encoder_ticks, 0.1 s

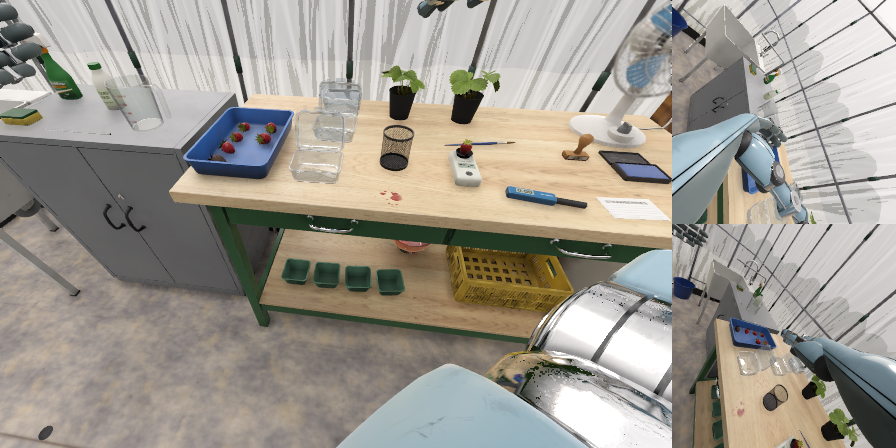R joints -21 83 81 109 96 -97 9, 325 -470 516, 0 0 -100, 100 0 0, 54, tips 65 136 64, 28 200 93, 5 212 99, -19 203 93, -43 169 87. L joints 60 44 -14 120 -130 66 -43, 572 6 574, 14 -98 13, -93 -8 35, 108, tips 16 -23 126, 25 -155 127, 7 -155 127, -11 -156 122, -28 -156 103. Torso joints 408. Camera 106 -49 620, 56 -42 -71, -60 -80 0
1807,2990,2968,3284,3140,941,2156,54,65,136,64,28,200,93,5,212,99,-19,203,93,-43,169,87,2731,2546,1892,3410,565,2802,1556,108,16,-23,126,25,-155,127,7,-155,127,-11,-156,122,-28,-156,103,408

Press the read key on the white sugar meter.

1807,2990,2967,3283,3140,942,2155,0,50,108,85,17,119,132,5,99,119,-14,108,121,-34,116,108,2731,2545,1891,3409,564,2802,1555,108,16,-23,126,25,-155,127,7,-155,127,-11,-156,122,-28,-156,103,408
